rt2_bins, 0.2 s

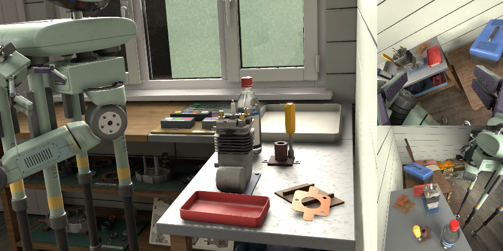R 291 -213 341, 76 34 -55, 14 -92 -38, 117. Base. Camera 1313 -814 536, -65 71 -26, 75 66 -8

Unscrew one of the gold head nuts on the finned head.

0 149 130 131 162 156 117 87 128 128 128
